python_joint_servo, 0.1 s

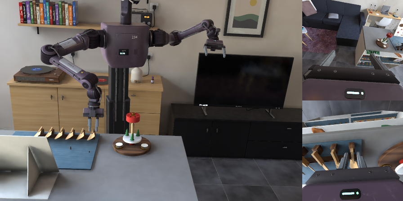R joints 67 64 -97 110 -58 -33 148, 439 -285 51, 27 -9 -96, 31 95 0, 26. L joints 104 139 -72 109 -75 41 -122, 274 552 420, 79 -30 -53, -32 -95 5, 110. Torso joints 893. Base. Camera 2029 -567 855, -87 34 -36, 34 94 5
right.servo_j([1.175, 1.110, -1.696, 1.925, -1.008, -0.582, 2.578])
right.gripper.move(0.026)
left.servo_j([1.809, 2.425, -1.257, 1.897, -1.309, 0.719, -2.130])
left.gripper.move(0.110)
torso.move(0.893)
base.move(0.000, 0.000, 0.000)

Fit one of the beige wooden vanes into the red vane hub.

right.servo_j([1.172, 1.116, -1.696, 1.928, -0.994, -0.582, 2.571])
right.gripper.move(0.000)
